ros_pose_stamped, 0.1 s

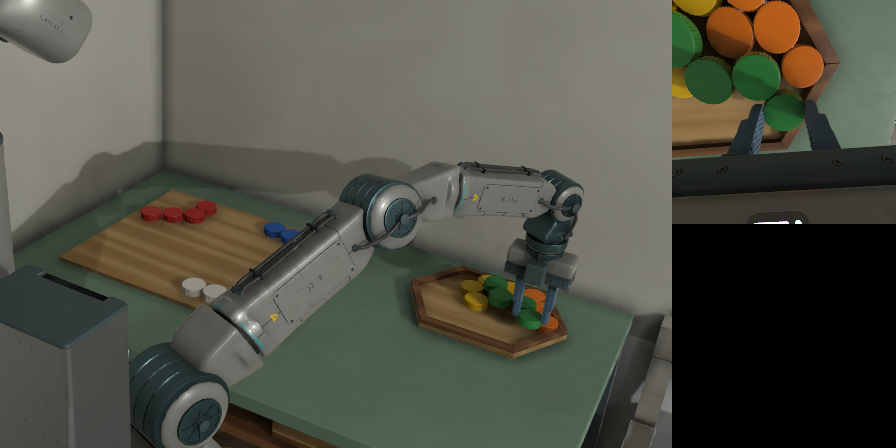R 676 -303 57, 0 0 -100, 1 -100 0, 40. Base. Camera -707 -567 901, 80 38 -46, 46 -88 8
pose: {position: {x: 0.6765, y: -0.3035, z: 0.0575}, orientation: {x: 1.000, y: 0.004, z: 0.001, w: 0.002}}
gripper: {position: 0.0401}
base: {forward: 0.0000, left: 0.0000, turn_left: 0.000}

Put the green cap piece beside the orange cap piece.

pose: {position: {x: 0.6768, y: -0.3031, z: 0.0554}, orientation: {x: 1.000, y: 0.004, z: 0.001, w: 0.001}}
gripper: {position: 0.0344}
